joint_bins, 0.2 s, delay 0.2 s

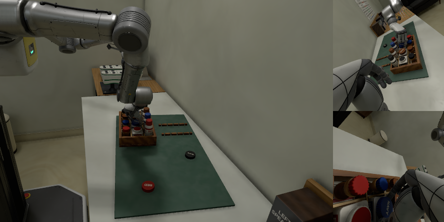R joints 86 41 -129 108 75 8 -42, 544 -57 86, 36 22 -91, -52 85 0, 25, tips 14 21 134, 17 77 135, 7 47 74, -11 44 66. L joints 24 56 -19 111 84 -75 -33, 573 311 211, 0 0 -100, -34 94 0, 60, tips 12 -13 134, 26 -89 136, 7 -89 135, -11 -44 71. Torso joints 814. Base. Camera 310 -1050 636, 33 84 -43, 94 -34 7

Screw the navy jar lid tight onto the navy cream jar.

103 133 156 131 97 107 151 24 128 127 128 128 128 128 128 128 127 128 128 126 128 128 128 127 128 128 127 147 128 128 128 128 128 128 128 128 128 128 128 128 128 128 128 128
